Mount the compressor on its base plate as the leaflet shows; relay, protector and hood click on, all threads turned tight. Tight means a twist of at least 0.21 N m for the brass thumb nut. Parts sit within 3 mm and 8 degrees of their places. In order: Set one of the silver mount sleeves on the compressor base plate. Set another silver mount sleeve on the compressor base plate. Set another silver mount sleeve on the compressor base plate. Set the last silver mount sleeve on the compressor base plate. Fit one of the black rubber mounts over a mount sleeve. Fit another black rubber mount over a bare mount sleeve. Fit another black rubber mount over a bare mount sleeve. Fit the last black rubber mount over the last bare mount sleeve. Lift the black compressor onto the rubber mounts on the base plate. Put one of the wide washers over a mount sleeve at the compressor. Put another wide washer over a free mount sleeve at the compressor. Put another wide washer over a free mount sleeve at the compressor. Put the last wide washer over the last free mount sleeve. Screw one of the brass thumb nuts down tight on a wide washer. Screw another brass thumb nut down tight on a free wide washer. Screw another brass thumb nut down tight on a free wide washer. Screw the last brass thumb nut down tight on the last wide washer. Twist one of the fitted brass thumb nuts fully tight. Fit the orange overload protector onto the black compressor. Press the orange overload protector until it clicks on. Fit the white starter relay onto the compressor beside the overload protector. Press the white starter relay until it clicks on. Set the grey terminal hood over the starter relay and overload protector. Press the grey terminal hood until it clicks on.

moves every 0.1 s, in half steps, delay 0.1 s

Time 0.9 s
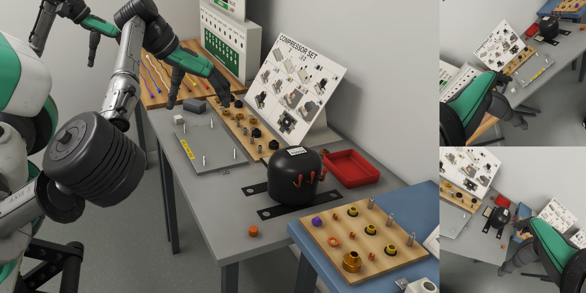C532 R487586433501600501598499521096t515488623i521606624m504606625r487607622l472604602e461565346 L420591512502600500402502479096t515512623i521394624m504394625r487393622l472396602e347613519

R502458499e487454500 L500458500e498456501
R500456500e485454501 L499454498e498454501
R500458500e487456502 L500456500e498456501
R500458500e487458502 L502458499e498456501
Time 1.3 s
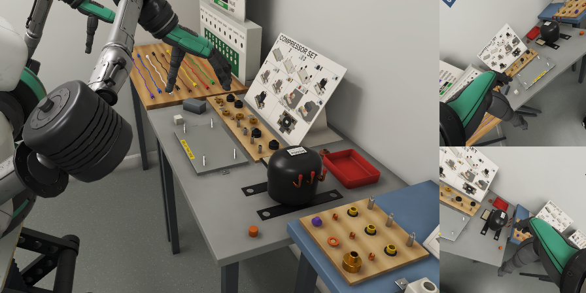C532 R488576433501600500598499521096t515488623i521606624m504606625r487607622l472604602e458554346 L420582513501600500402501479096t515512623i521394624m504394625r487393622l472396602e347603519

R501462502e487458502 L502460499e497460499
R503462501e489458501 L502460499e500460500
R502458499e489456501 L500458500e500458500
R502456499e487456502 L502456499e500456500
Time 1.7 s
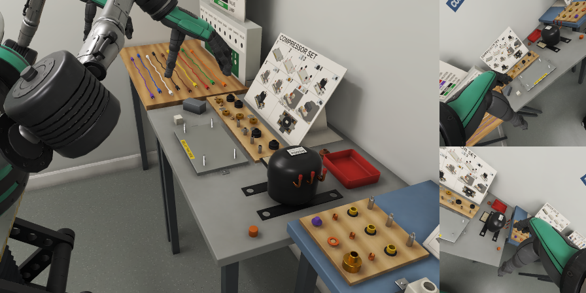C532 R488567433501600500598499521096t515488623i521606624m504606625r487607622l472604602e454543346 L421572513501600500402501479096t515512623i521394624m504394625r487393622l472396602e347592520

R502462499e490460503 L503460501e503460501
R503470501499500503500e492466502 L503468501e504468500
R503480501e496470500 L503478501501500502500e504478498
R503492501 Le508490498
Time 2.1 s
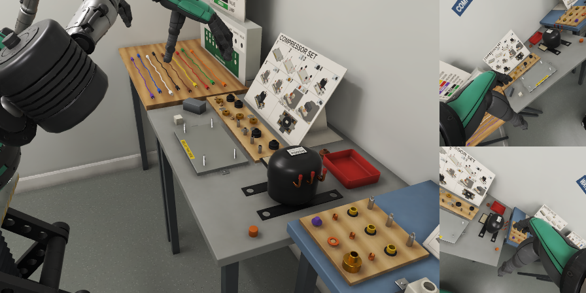C532 R488560433500600500598500521096t515488623i521606624m504606625r487607622l472604602e453537346 L421566513501600500402501479096t515512623i521394624m504394625r487393622l472396602e348586520

L502498499
hold
hold
hold
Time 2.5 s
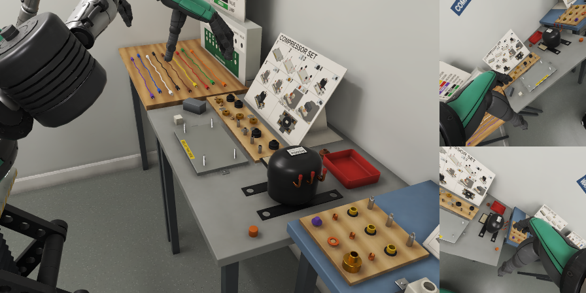C532 R489560433500600500598501521096t515488623i521606624m504606625r487607622l472604602e453536346 L421566513500600501402500479096t515512623i521394624m504394625r487393622l472396602e349585519

hold
B502505501
B507513504
B512524507
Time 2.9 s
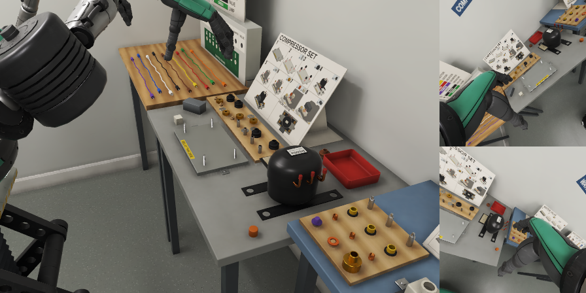C532 R489560434500600500598500521096t515488623i521606624m504606625r487607622l472604602e453535347 L421565513501600501402501478096t515512623i521394624m504394625r487393622l472396602e349585520

B517534510
B521544512
B525551514
B528557516
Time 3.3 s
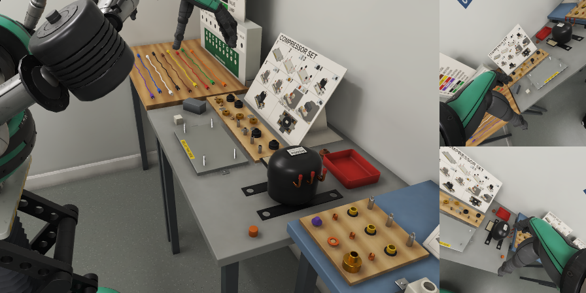C532 R492560458500600500597500524096t515488623i521606624m504606625r487607622l472604602e459535370 L422565535500600501403501475096t515512623i521394624m504394625r487393622l472396602e349585539

B529560517
B530562518
B530561518
B529560517
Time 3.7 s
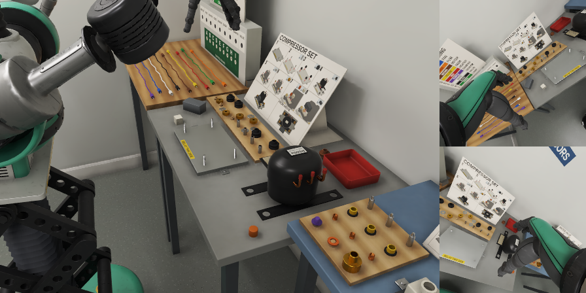C532 R495560493500600500596500529096t515488623i521606624m504606625r487607622l472604602e467535403 L421566566500600501405501470096t515512623i521394624m504394625r487393622l472396602e348585566

B527556516
B524550514
B521542512
L498496492500500500500 B516533509
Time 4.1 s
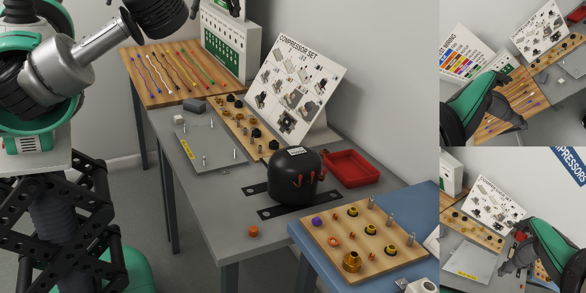C532 R496560519500600499594501533096t515488623i521606624m504606625r487607622l472604602e471535424 L419566589500600500406500466096t515512623i521394624m504394625r487393622l472396602e346585583

B512523507
B506512504
hold
hold
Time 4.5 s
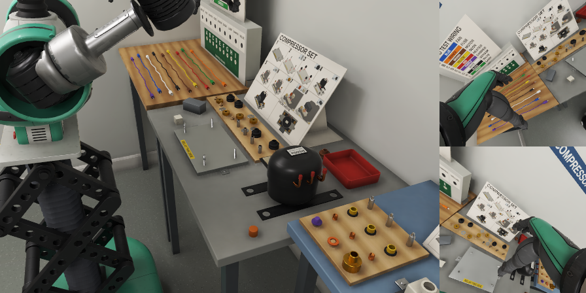C532 R496560531500600499594501534096t515488623i521606624m504606625r487607622l472604602e473535438 L418566599500600500406500465096t515512623i521394624m504394625r487393622l472396602e345585594

R498498492
hold
hold
hold
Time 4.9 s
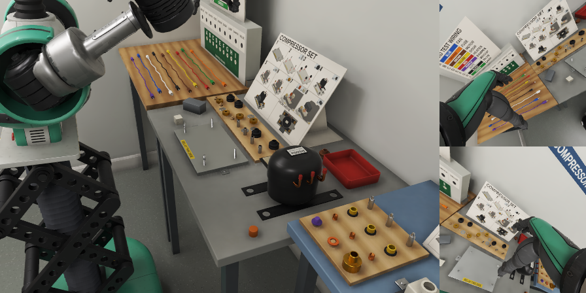C532 R496560529500600500594500534096t515488623i521606624m504606625r487607622l472604602e473535438 L418565598500600500406501465096t515512623i521394624m504394625r487393622l472396602e345585594

hold
hold
hold
hold
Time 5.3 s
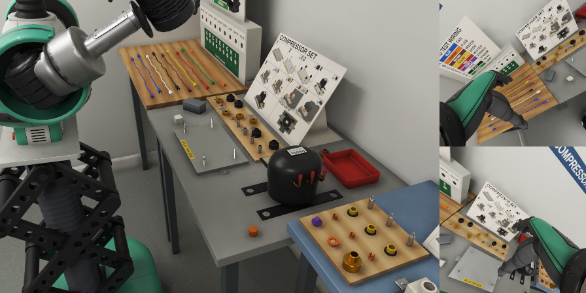C532 R496560529500600500594500534096t515488623i521606624m504606625r487607622l472604602e473535438 L418565598500600500406500465096t515512623i521394624m504394625r487393622l472396602e345585594

hold
L501502502
L504504500498498501500
L511508499
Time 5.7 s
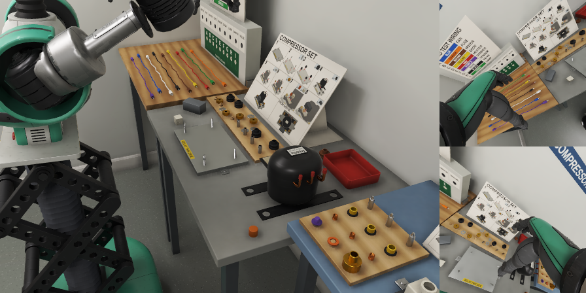C532 R496560529500600500594500534096t515488623i521606624m504606625r487607622l472604602e473535438 L418566598500600500406500465096t515512623i521394624m504394625r487393622l472396602e345585594

L515512499496496500500e510510502
L520518499496494500500e517516503
L526524499494494501500e517516503
L534528497494494501500e517516503
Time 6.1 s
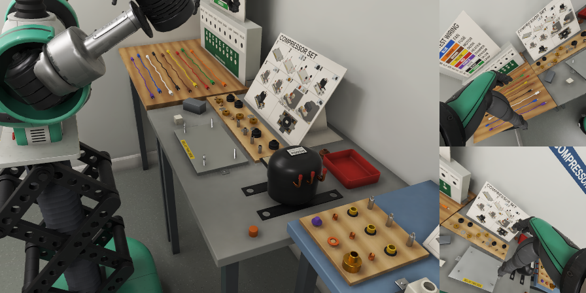C532 R496560529500600500594500534096t515488623i521606624m504606625r487607622l472604602e473535438 L422569598500600497408499462096t515512623i521394624m504394625r487393622l472396602e347586595

L539530494493494499500e523516502
L543532488493494499500e528518502
L548532484494494501500e533518504
L553534481494494501500e537516504
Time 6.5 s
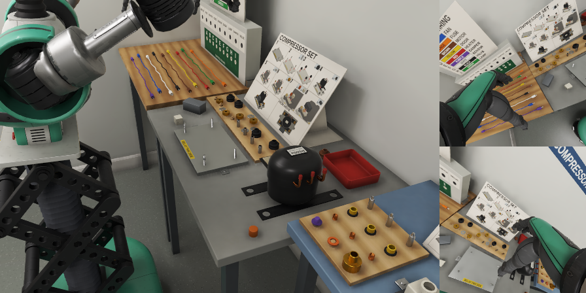C532 R496560529500600500594500534096t515488623i521606624m504606625r487607622l472604602e473535438 L430575596500600492409496458096t515512623i521394624m504394625r487393622l472396602e351589595

L558534477496494500500e542514504
L559532470498496501500e542512504
L561530464498496501500e545510505
L561528460e546506504
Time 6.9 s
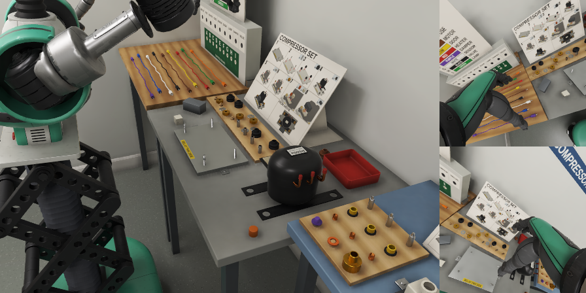C532 R496560529500600500594500534096t515488623i521606624m504606625r487607622l472604602e473535438 L442582591499599489411494455096t515512623i521394624m504394625r487393622l472396602e360592596

L558528459502498499500e546506503
L555524458504500500500e543504502
L553522457504500500500e543496502
L549518454506500499500e541492502
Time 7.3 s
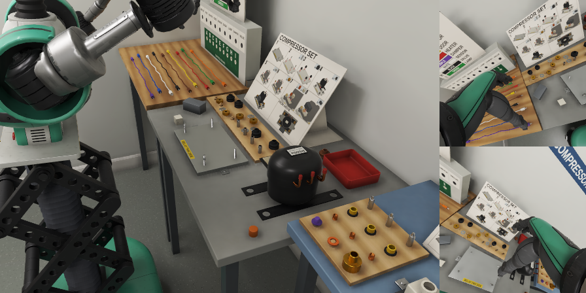C532 R496560529500600500594500534096t515488623i521606624m504606625r487607622l472604602e473535438 L454588583498600490412494454096t515512623i521394624m504394625r487393622l472396602e369592597

L542516458508500498500e537490502
L537514462507500497500e531490501
L533514467505500497500e527490500
L526510470506502499500e524490500
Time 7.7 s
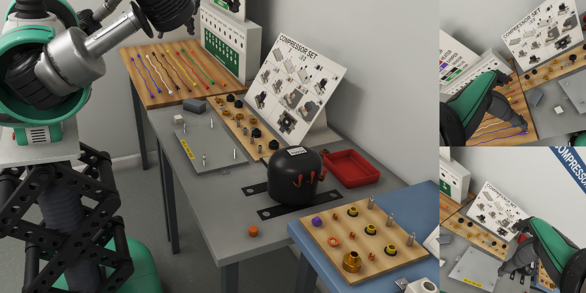C532 R496560529500600500594500534096t515488623i521606624m504606625r487607622l472604602e473536438 L463591575499600495412497453096t515512623i521394624m504394625r487393622l472396602e378590597

L519508475506502499500e520490499
L516504481e513492500
L512504488504500498500e509494500
L505502493e504496500
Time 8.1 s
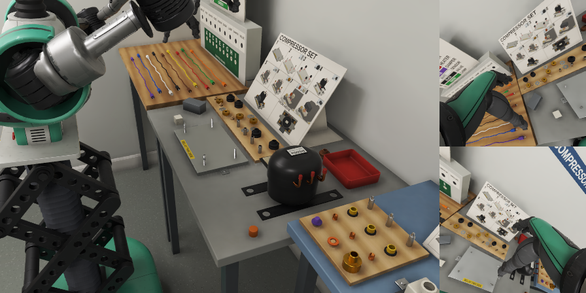C532 R496560529500600500594500534096t515488623i521606624m504606625r487607622l472604602e473535438 L467593570500600499411499454096t515512623i521394624m504394625r487393622l472396602e382588597

hold
hold
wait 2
R498502501501500502500
R493506508505500506500
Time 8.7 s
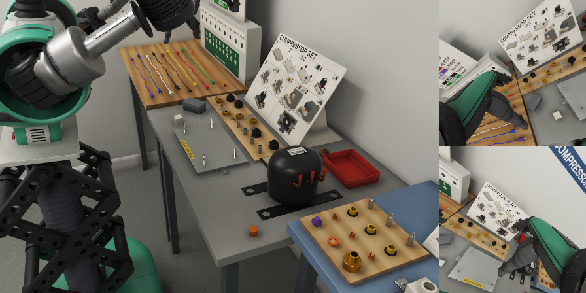C532 R496560529500600500594500534096t515488623i521606624m504606625r487607622l472604602e473535438 L467593569500600500411500454096t515512623i521394624m504394625r487393622l472396602e383588597

R484512517511498515500
R474516524516498524500e506512499
R466520532520498533500e505512497
R458520538526500541500e509518496
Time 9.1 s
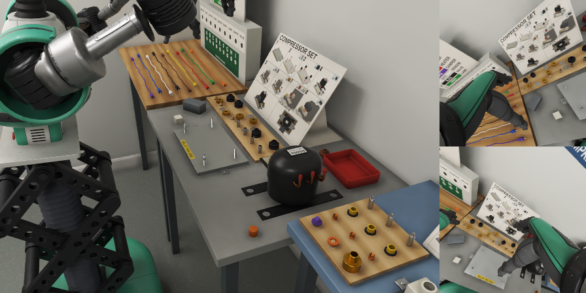C532 R491563533487599508593509536096t515488623i521606624m504606625r487607622l472604602e474537438 L467593570500600500411500454096t515512623i521394624m504394625r487393622l472396602e383588597

R448516545532502549500e513526496
R439508549535506559500e514530498
R434498552537510569500e515536495
R434482552540512579500e516540492
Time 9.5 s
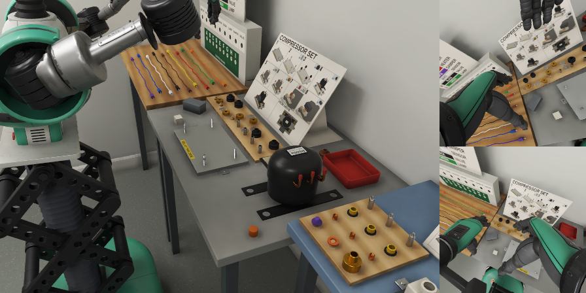C532 R479565544453583530586534539096t515488623i521606624m504606625r487607622l472604602e476542438 L467593569500600500411500454096t515512623i521394624m504394625r487393622l472396602e383588597

R438464552542516588500e516542492 L500500500
R450442548541522600500e516548492
R469428542537528611500e517556494
R497412535535530619500e514552487
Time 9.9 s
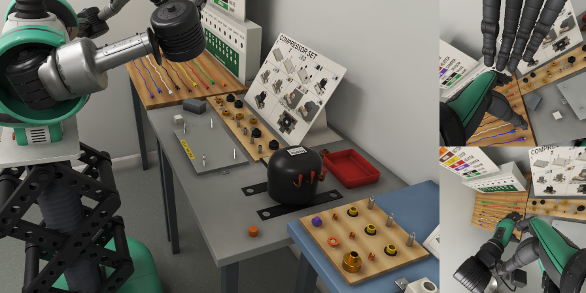C532 R465552557421517559550574545096t515488623i521606624m504606625r487607622l472604602e480553436 L467593570500600500411500454096t515512623i521394624m504394625r487393622l472396602e383588597

R526408527532532627500e513556489
R554410521529534635500e511558486
R580426515523534640500e508560489
R604450508518532644500e506558488
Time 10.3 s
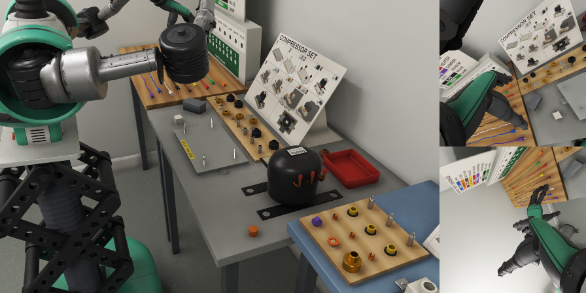C532 R474534562450449570494583556096t515488623i521606624m504606625r487607622l472604602e482561435 L467593570500600500411500454096t515512623i521394624m504394625r487393622l472396602e383588597

R622482504513532647500e503556492
R636526497506532652500e501558488
R638568492502530652500
R629616487496530653500
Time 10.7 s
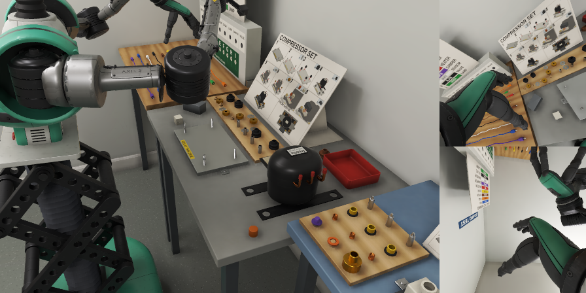C532 R503532562536435567439538569096t515488623i521606624m504606625r487607622l472604602e483572433 L467593570500600500411500454096t515512623i521394624m504394625r487393622l472396602e383588597

R607652482491528653500e495554489
R576678477487528648500e493554490
R545680469483530637500
R531650458481534613500
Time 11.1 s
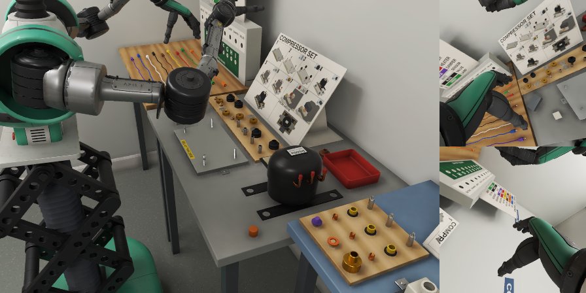C532 R525567558583510556448477582096t515488623i521606624m504606625r487607622l472604602e482583431 L467593569500600500411500454096t515512623i521394624m504394625r487393622l472396602e383588597

R528608447478536588500e496518497
R525580441476538569500e497510504
R515568439476536560500e497506504
R503562441477534558500e497506504
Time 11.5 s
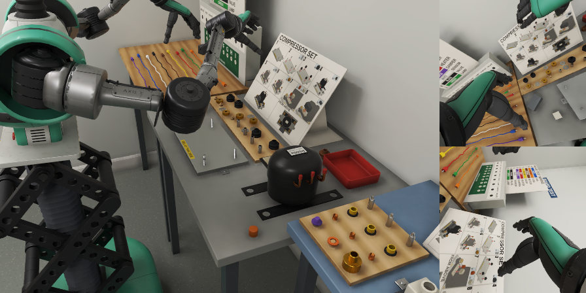C532 R529592546570565529489470595096t515488623i521606624m504606625r487607622l472604602e481588430 L467593569500600500411500454096t515512623i521394624m504394625r487393622l472396602e383588597

R494564441480534560500e497510504
R487570446489538565500e495520504
R487572455494542563500
R486566467498540556500
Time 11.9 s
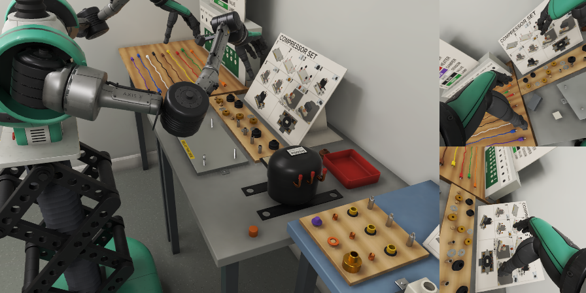C532 R527607533538592507525483595096t515488623i521606624m504606625r487607622l472604602e480591430 L467593570500600500411500454096t515512623i521394624m504394625r487393622l472396602e383588597

R486552476500536547500
R489542481499530536500
R490534485498524528500
R492524488499518521500
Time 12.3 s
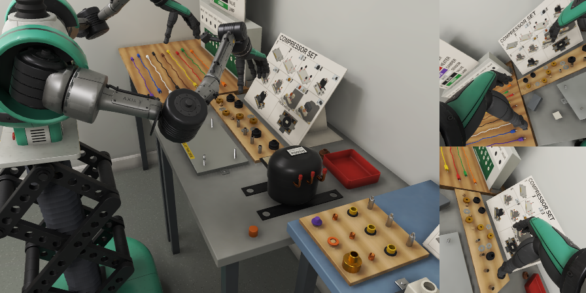C532 R523618528508600501551495586096t515488623i521606624m504606625r487607622l472604602e478595431 L467593570500600500411500454096t515512623i521394624m504394625r487393622l472396602e383588597

R494514492500512513500
hold
R499502498
hold
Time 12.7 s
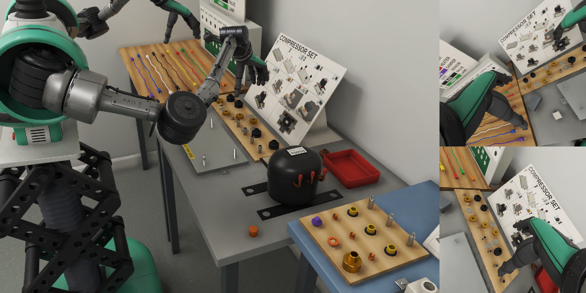C532 R522621527500600500557500582096t515488623i521606624m504606625r487607622l472604602e478597431 L467593570500600500411500454096t515512623i521394624m504394625r487393622l472396602e383588597

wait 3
Li501500500r500511501l500502501
Li502500500m501500500r500542494l502524507
Li502500500m502500500r502563467l506554496
Lr503551448l507561468
Ll505539455
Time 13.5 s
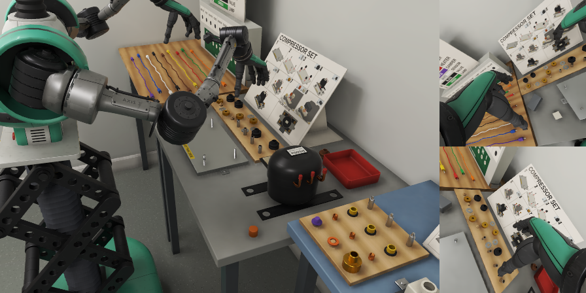C532 R522621527500600500557500582096t515488623i521606624m504606625r487607622l472604602e478597431 L467593570500600500411500454096t515512623i523395624m505394625r488437613l474423609e383588597

Ll501511465
Ll500499484
Lr500499495l500499494
hold
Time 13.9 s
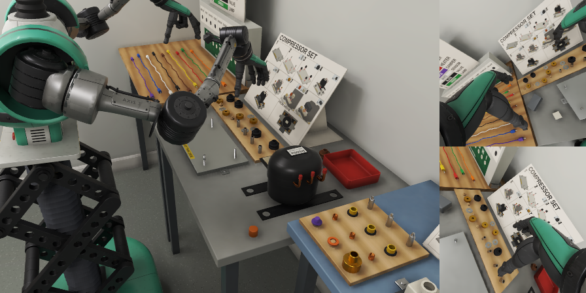C532 R522621527500600500557500582096t515488623i521606624m504606625r487607622l472604602e478597431 L467593570500600500411500454096t515512623i523394624m506394625r490461571l478461563e383588597

Ri501500500r500489501l500498501
Ri502500500m501500500r500458494l502476507
Ri502500500m502500500r502437467l506446496
Rm502500500r503449448l507439468
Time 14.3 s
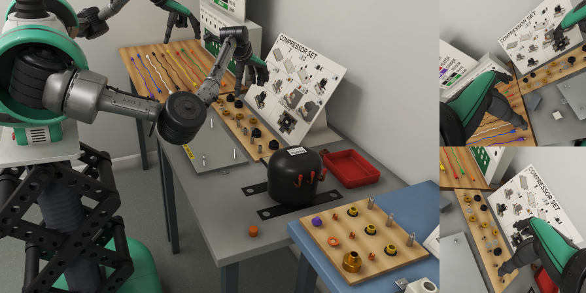C532 R522621527500600500557500582096t515488623i522605624m504606625r487590622l472598605e478597431 L467593570500600500411500454096t515512623i523394624m506394625r490460566l478461560e383588597

Rr502477457l505461455
Rl501489465
Rr500500495l500501484
Rr500500498 Li501502501
